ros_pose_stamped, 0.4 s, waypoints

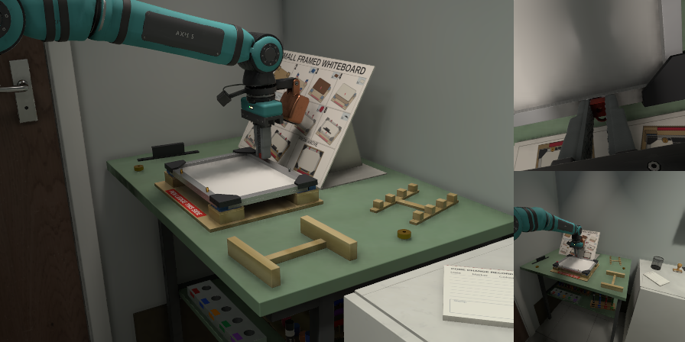R 790 -16 862, 0 0 -100, 9 100 0, 14. Base. Camera 58 -1116 1258, 52 80 -32, 83 -56 -5
pose: {position: {x: 0.7895, y: -0.0164, z: 0.8622}, orientation: {x: 0.046, y: 0.999, z: 0.002, w: 0.001}}
gripper: {position: 0.0140}
base: {forward: 0.0000, left: 0.0000, turn_left: 0.000}

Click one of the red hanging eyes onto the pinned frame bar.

pose: {position: {x: 0.7895, y: -0.0163, z: 0.8608}, orientation: {x: 0.046, y: 0.999, z: 0.002, w: 0.000}}
gripper: {position: 0.0290}
base: {forward: 0.0000, left: 0.0001, turn_left: 0.000}
